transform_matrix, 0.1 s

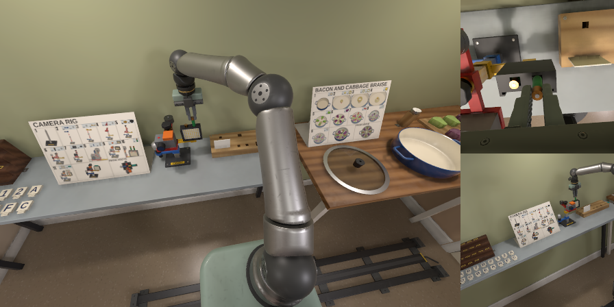R 630 198 256, 0 1 -100, 0 -100 -1, 12. Base. Camera 8 137 721, 64 -11 -76, -17 -99 0
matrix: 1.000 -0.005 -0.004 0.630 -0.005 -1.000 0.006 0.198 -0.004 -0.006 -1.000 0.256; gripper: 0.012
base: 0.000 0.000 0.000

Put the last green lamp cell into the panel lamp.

matrix: 1.000 -0.005 -0.004 0.630 -0.005 -1.000 0.005 0.198 -0.004 -0.005 -1.000 0.250; gripper: 0.000
